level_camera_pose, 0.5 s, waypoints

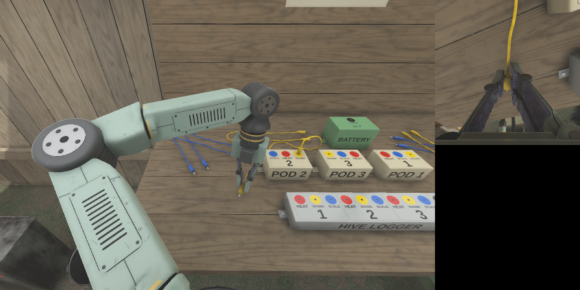R 77 440 356, -6 99 -14, 94 1 -35, 11. Base. Head 0 40. Camera 501, 0 64 77, 100 0 0
R519610339494599486594501465011 B500500500 E500500

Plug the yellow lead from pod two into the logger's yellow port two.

R533587356489598517596515478000
